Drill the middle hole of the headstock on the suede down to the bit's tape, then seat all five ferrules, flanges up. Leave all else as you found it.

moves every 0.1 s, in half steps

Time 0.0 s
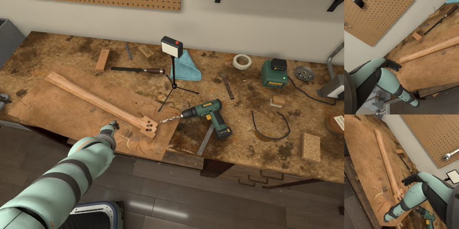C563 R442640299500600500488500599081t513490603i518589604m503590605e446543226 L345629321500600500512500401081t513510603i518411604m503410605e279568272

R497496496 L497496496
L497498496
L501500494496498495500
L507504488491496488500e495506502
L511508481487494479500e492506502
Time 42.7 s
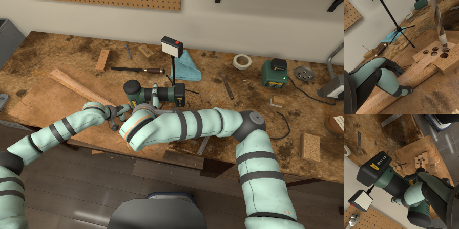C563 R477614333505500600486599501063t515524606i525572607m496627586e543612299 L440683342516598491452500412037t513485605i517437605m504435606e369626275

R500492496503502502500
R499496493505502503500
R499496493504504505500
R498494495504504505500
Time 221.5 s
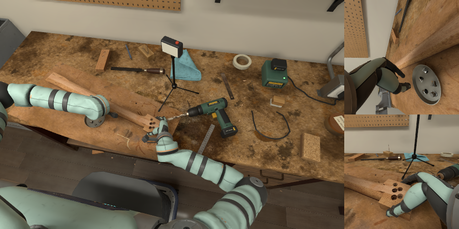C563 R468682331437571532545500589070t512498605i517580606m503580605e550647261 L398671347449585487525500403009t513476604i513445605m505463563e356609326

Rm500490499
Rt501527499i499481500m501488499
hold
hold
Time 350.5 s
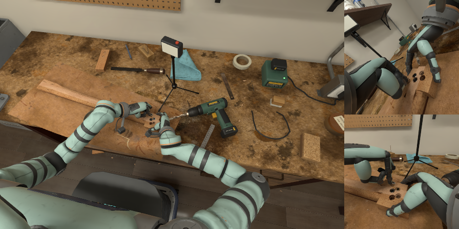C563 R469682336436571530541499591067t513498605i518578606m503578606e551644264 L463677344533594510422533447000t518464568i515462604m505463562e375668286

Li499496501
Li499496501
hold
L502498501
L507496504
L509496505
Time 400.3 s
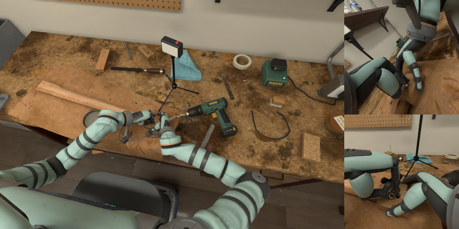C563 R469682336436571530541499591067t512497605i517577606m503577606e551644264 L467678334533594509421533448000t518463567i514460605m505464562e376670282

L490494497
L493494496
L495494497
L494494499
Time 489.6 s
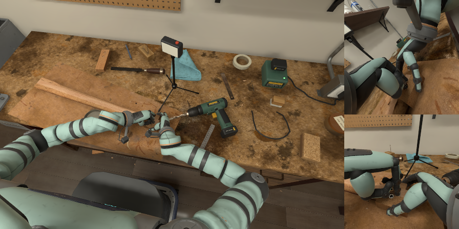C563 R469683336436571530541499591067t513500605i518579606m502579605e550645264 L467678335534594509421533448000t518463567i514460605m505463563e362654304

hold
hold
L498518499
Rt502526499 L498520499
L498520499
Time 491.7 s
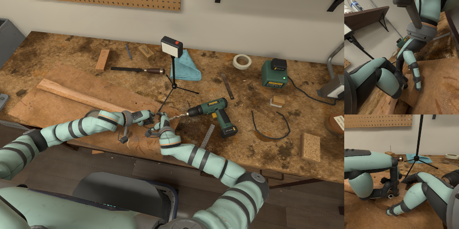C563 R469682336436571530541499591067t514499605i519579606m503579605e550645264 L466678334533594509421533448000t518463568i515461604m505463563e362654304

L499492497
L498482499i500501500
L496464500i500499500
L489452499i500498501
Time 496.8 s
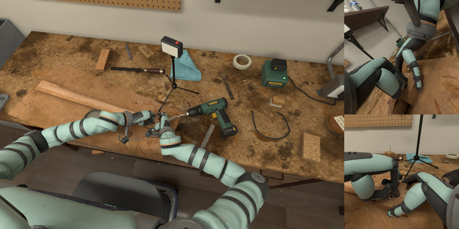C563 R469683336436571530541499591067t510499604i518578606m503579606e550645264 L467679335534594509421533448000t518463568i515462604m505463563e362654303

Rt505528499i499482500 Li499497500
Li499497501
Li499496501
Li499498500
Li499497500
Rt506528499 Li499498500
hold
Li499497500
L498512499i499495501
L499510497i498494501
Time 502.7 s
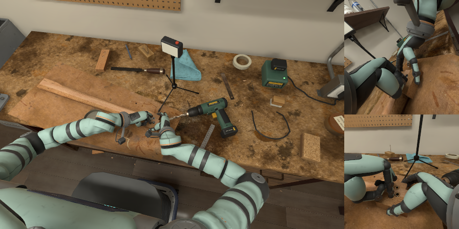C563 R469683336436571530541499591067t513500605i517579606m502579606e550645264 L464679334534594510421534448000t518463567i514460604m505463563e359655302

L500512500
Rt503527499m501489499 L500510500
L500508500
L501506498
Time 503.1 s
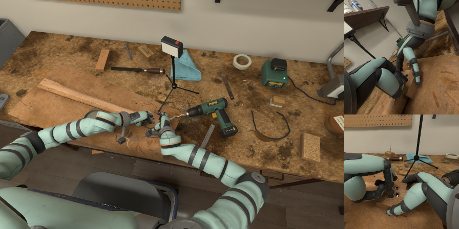C563 R469683336436571530541499591067t513500605i517579606m502579606e550645264 L464679334533594509421533448000t518463567i514460604m505463563e359654302

L499502497i499496501
L498500499
L500498500
Rt502528499 L501490498i499496501
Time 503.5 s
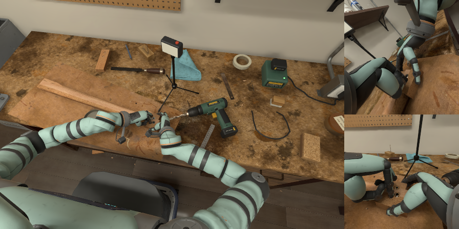C563 R469683336436571530541499591067t513499605i517579606m502579605e550645264 L464679335533594509421532448000t518463567i514460605m505463563e359654302

L497480496e497490510
L490462494e489482515
L480448495i500501500e481476517
L460442498
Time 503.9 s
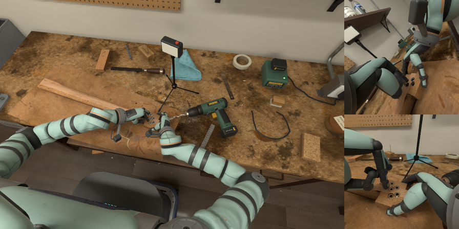C563 R469683336436571530541499591067t513499605i517579606m502579605e550645264 L461671334533594509421533448000t518463567i514459605m505463563e357651305

L444444501
L461466501
Rt501528499i501481500 L487488499
hold
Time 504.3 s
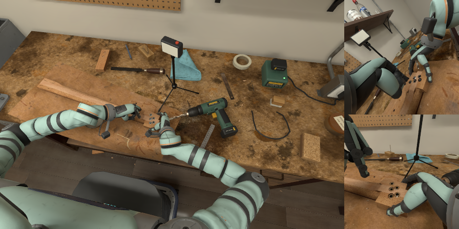C563 R469683336436571530541499591067t512499605i518579606m502579605e550645264 L454665334533594509421533448000t518463567i514460605m505463563e350646306

hold
L458502509499494502500
L417506522501486503500
L403508526501484503500
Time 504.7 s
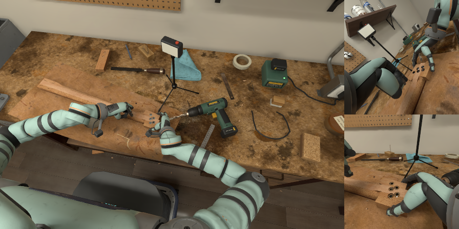C563 R469683336436571530541499591067t512499605i518578606m503579605e550645264 L442666338531594511424532443000t518463567i514460605m505463563e342643302

L401508525500484504500
L403506526500484504500
L406506525500484504500
L406506525499482506500
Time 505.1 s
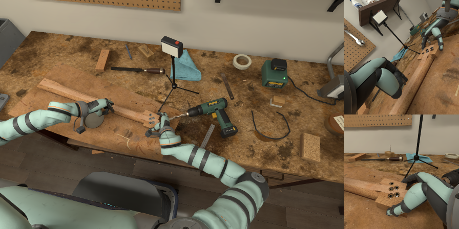C563 R469683336436571530541499591066t512499605i518578606m503579605e550645264 L421668344526595514431529433000t518463567i514460605m505463563e327635293

L405504522499482506500
L405504522500484504500
L404504524500484504500
L404504524500482504500
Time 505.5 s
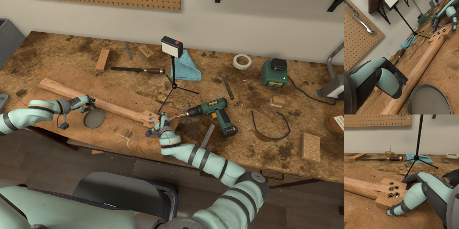C563 R469683336436571530541499591067t512499605i518578606m503579605e550645264 L399669349521596516439526425000t518463567i514460605m505463563e316623285

L407504523500482504500
L407504523500482504500
L407504523500484504500
L404504524499484506500
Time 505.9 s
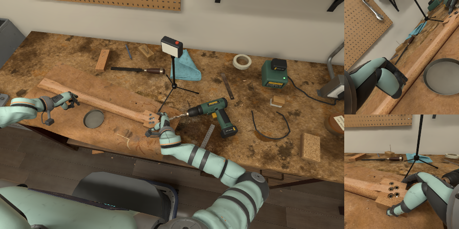C563 R469683336436571530541499591067t512499605i518578606m503579605e550645264 L377671355516597518449524418000t518463567i514460605m505463563e311612278

L404504524499482506500
L407504523500482504500
L407504523500484504500
L414506523500486504500
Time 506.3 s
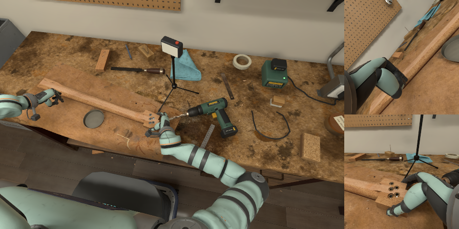C563 R469683336436571530541499591067t512499605i518578606m503579605e550645264 L356673361511598519459522412000t518463567i514460605m505463563e309602275

L426510521500486504500
L446516515500490504500
L465520513501494503500
L478524511
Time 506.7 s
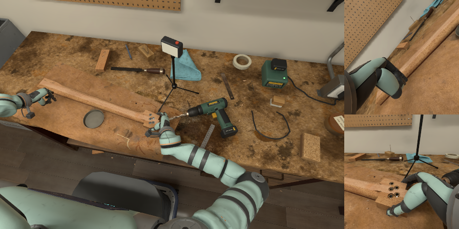C563 R469683336436571529541499591067t512499605i518578606m503579605e550645264 L345677364508598520464521409000t518463567i514460605m505463563e309601277

L485524510
L491524509
L492522509
L496516511
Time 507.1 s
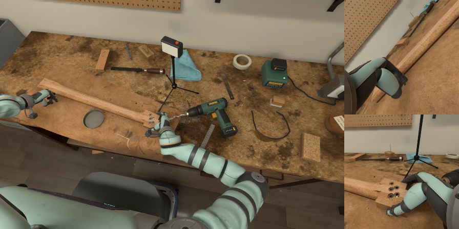C563 R469683336436571529541499591067t512499605i518578606m503579605e550645264 L343683367508598520464521409000t518463567i514460605m505463563e310604280

L500510512
L505502512
L507498513
L507496513
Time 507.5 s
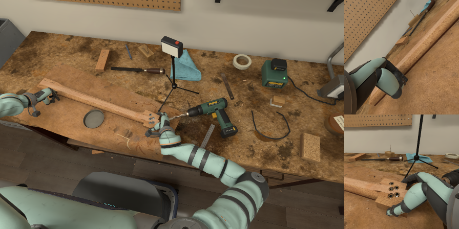C563 R469683336436571529541499591067t512499605i518578606m503579605e550645264 L343685370508598520464521409000t518463567i514460605m505463563e312606283

R499496497 L504496509
R494496494500502500500 L502496508
R488496493500504500500 L504496509
R485496494502504501500 L504496509
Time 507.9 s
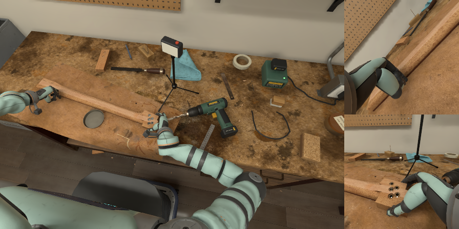C563 R467683336436571530543500590067t512499605i518578606m503579605e549646264 L344685373508598520464521409000t518463567i514460605m505463563e313606285

R486496492502506501500 L504496509
R487496490 L504498509
R490496490501504498500 L504496509
R491498488500506500500 L504494509
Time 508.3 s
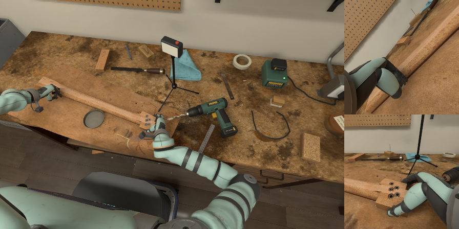C563 R464683334438571533546500589067t511499605i518578606m503579605e546649263 L345685375508598520464521409000t518463567i515460604m505463563e314607287

R494498485502506501500 L503496511
R498498483503506499500 L503496511
R501498482501506498500 L504496509
R502498480500506500500 L505496507
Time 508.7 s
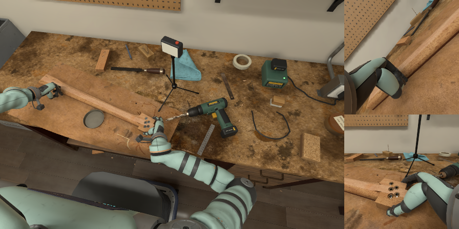C563 R463683331439571535550500587067t512499605i519578606m503579605e544653261 L345685378508598520464521409000t518463567i515460604m505463563e315608289

R502498480502506501500e497508489 L505496507
R502498480502506501500 L504496505
R501498482500506500500
R502498488
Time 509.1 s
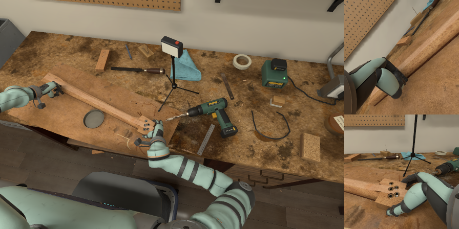C563 R463683328440571538553500585067t512499605i519578606m503579605e543655258 L345685379508598520464521409000t518463567i514460605m505463563e315609290

hold
hold
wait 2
Ri498482500m500490500
L504494497
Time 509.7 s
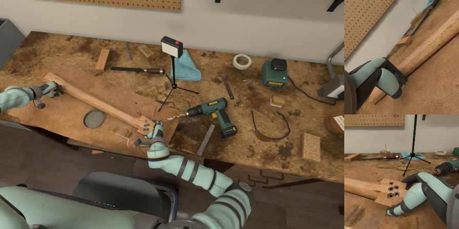C563 R463683328440571538553500585067t513499605i519578606m503579606e543655257 L345685379508598520464521409000t518463567i514460605m505463563e315609290

hold
hold
hold
Rt500514501i500491501m500495500 L500490488
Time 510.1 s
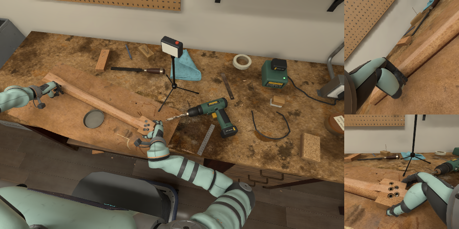C563 R463683328440571538553500585067t513499605i518578606m503579606e544655258 L345684379508598520464521409000t518463567i514460605m505463563e315609290

Rt500501500i500500501m500500501 L496482479
Rt500499500i500501500m500501500 L495472476
R502496497t500499500i500501500m500501500 L496462479
R501488498t500498501i500501500m500502500 L497448480
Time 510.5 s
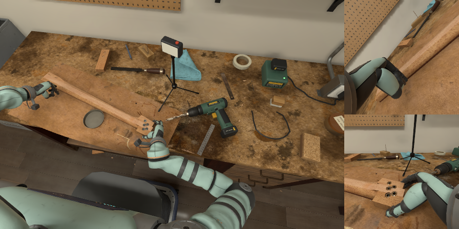C563 R464683327441571538554500584071t513497605i519581606m503581606e543655257 L344678375508598520464521409000t518463567i514460605m505463563e313603286

R499476497t500498500i500502500m500503500 L497436480
R497470498t500493498i500508498m500509499 L507432476497500501500
R494470499501498498500t500488495i499513495m500514496 L518434471492500502500
R487468499502492497500t500484492i499517491m500517492 L531440465489500503500
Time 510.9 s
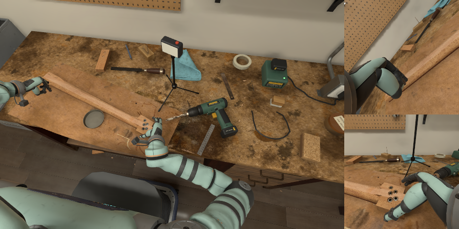C563 R462677327441571537552499585081t513487602i518591603m503592604e543655259 L346664370506598516464517408000t518463567i514460605m505463563e311592282

R477464503502488492500t499485491i499515491m500515491e494484536 L544444458488500505500
R467460509502480488500t499490494i500510494e489478553 L550448455485500506500
R456458510503474483500t500495497e484474562 L550448455483502506500
R450456511504472481500e479470566 L550448455484502505500
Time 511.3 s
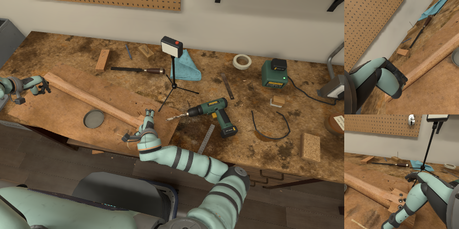C563 R454669329443577529537492592081t512475595i518603595m503604596e540651269 L356653360502600505464506407000t518463567i514460605m505463563e312583278

R448456512504470481500e476464567 L547450457485500506500
R446468511504468481500e474462563 L529468473491500504500
R448478512504468481500
R446486511504468481500
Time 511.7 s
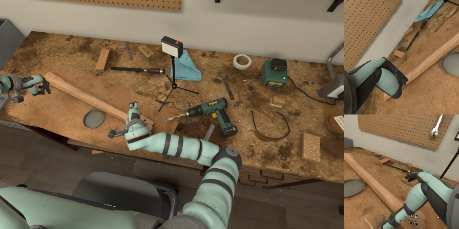C563 R442663332450584519513486598081t513475595i518604595m503604596e534643283 L361648355500600500464500407000t518463567i514460605m505463563e312579277

R446492511504470481500
R446496511504470481500
R446498511502470480500e459458548
R446496511504470481500
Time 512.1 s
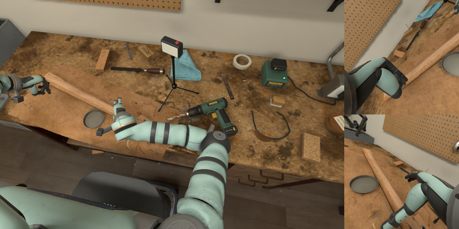C563 R429663335460591510487483598081t513475595i518604595m503604596e525635293 L361648356500600500464500407000t518463567i514460605m505463563e312579277

R446496511504468481500 L502496497
R446498511504468481500
R446498511504470481500
R444496510504470481500
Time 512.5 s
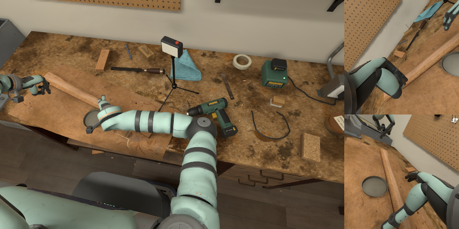C563 R417664337472596504462485591081t513475595i518604595m503604596e514627301 L361648356500600500464500407000t518463567i514460605m505463563e312579277

R444496510504470481500
R447500509504470481500
R448504507504470481500
R449508508504472484500e436470512
